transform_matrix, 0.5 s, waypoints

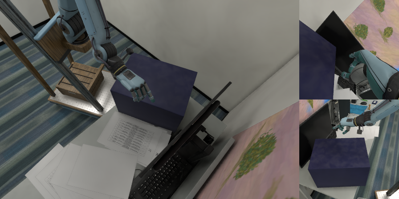R 755 -396 330, 35 -30 -89, 87 -26 43, 35, tips 21 25 125, 21 106 124, 5 45 116, -11 44 112, -23 46 102. Camera 878 -707 946, -13 45 -89, 95 30 2
matrix: 0.355 0.867 0.350 0.755 0.919 -0.255 -0.301 -0.396 -0.171 0.429 -0.887 0.330; gripper: 0.035; thumb: 0.021 0.025 0.125; index: 0.021 0.106 0.124; middle: 0.005 0.045 0.116; ring: -0.011 0.044 0.112; little: -0.023 0.046 0.102

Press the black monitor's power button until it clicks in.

matrix: 0.403 0.786 0.470 0.734 0.912 -0.299 -0.282 -0.558 -0.081 0.542 -0.837 0.248; thumb: 0.020 0.025 0.124; ring: -0.011 0.043 0.112; little: -0.022 0.047 0.103
